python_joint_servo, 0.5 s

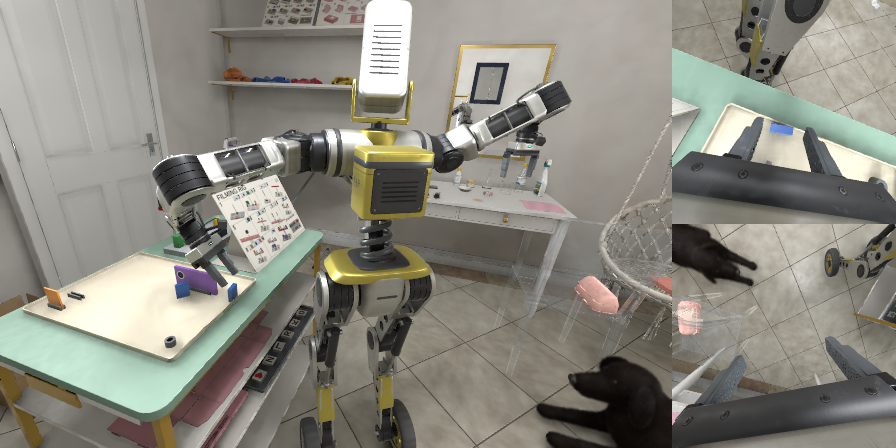R joints 30 129 -54 84 -55 79 143, 192 -649 339, 0 0 -100, 0 100 0, 110. L joints 95 130 -130 111 -79 82 -136, 53 419 81, -23 -54 -81, -92 39 0, 56. Torso joints 443. Base. Camera -748 322 560, 90 -24 -37, -25 -97 4
right.servo_j([0.517, 2.244, -0.944, 1.459, -0.953, 1.371, 2.497])
right.gripper.move(0.110)
left.servo_j([1.651, 2.275, -2.268, 1.941, -1.386, 1.426, -2.371])
left.gripper.move(0.056)
torso.move(0.443)
base.move(0.000, 0.000, 0.000)

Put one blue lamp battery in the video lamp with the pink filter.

right.servo_j([0.518, 2.244, -0.945, 1.460, -0.953, 1.370, 2.497])
left.servo_j([1.655, 2.270, -2.285, 1.935, -1.391, 1.410, -2.370])
